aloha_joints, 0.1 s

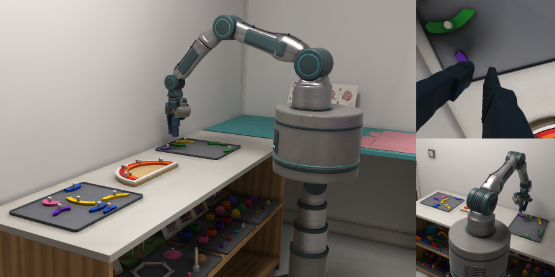R joints 25 65 73 1 43 -63, 636 -281 848, -1 1 -100, -61 79 1, 18. Torso joints 289. Base. Camera 224 1850 1332, 11 -97 -23, -99 -12 2
[0.437, 1.138, 1.266, 0.012, 0.744, -1.099, 0.20, 0.289, 0.000, 0.000, 0.000]

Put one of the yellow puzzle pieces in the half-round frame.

[0.523, 1.177, 1.175, 0.003, 0.790, -1.554, 0.20, 0.289, 0.000, 0.000, 0.000]
